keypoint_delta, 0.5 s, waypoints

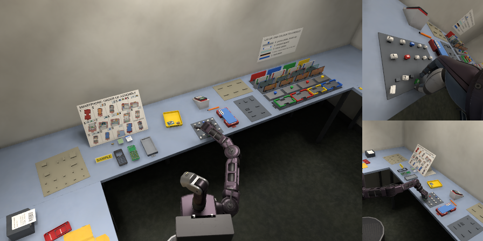R 208 1429 1265, 2 100 3, 43 -4 90, 10, tips 13 23 104, 13 56 106, 6 37 62, -8 34 55, -18 33 50. Base. Camera 2276, 1 72 70, 100 -1 0

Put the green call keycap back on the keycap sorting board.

R501512500502500504498500496t499500500i500501500m500500499r500500499l500500500 B500500500
